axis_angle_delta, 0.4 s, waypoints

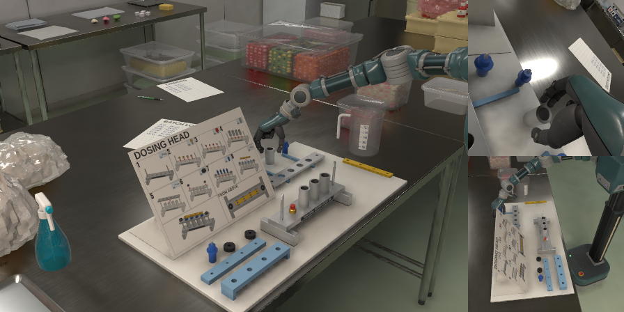R 725 -247 67, -1 0 -100, 94 35 -1, 44, tips 15 16 125, 24 75 125, 6 75 125, -10 40 66, -22 39 60. Base. Camera 63 1232 861, 43 -78 -45, -88 -47 -1

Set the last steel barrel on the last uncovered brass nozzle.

position: 0.0 0.0 -0.4; gripper: 3.0; thumb: 0.0 0.7 0.0; index: 0.0 -0.8 0.0; middle: 0.0 -0.8 0.0; ring: 0.0 0.0 0.0; little: 0.1 0.1 0.0
base: 0.0 0.0 0.0
